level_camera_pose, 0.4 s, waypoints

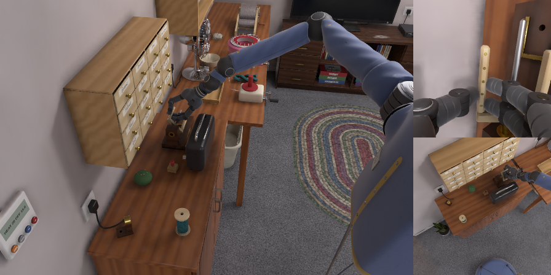R -162 937 1328, -72 69 5, 69 72 -11, 5, tips 0 -15 177, 15 13 178, -15 13 178. Camera 1074, 0 63 77, 100 0 0
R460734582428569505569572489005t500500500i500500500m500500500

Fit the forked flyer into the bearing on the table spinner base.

R459734577428569505569572489000t500515494i500489495m500489495
